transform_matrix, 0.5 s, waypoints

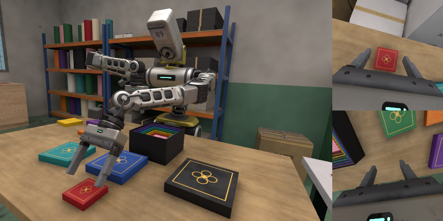R 311 -50 938, 0 0 -100, 0 -100 0, 65. L 720 127 858, 62 3 -79, 4 -100 -1, 89. Base. Camera 949 459 1097, -87 -46 -19, -48 88 5
right matrix: 1.000 0.002 0.000 0.311 0.002 -1.000 0.000 -0.050 0.000 0.000 -1.000 0.938; gripper: 0.065
left matrix: 0.785 0.040 0.618 0.720 0.027 -0.999 0.030 0.127 0.619 -0.007 -0.786 0.858; gripper: 0.089
base: 0.000 0.000 0.000

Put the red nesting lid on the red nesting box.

left matrix: 0.785 0.049 0.618 0.720 0.040 -0.999 0.029 0.127 0.619 0.002 -0.786 0.828
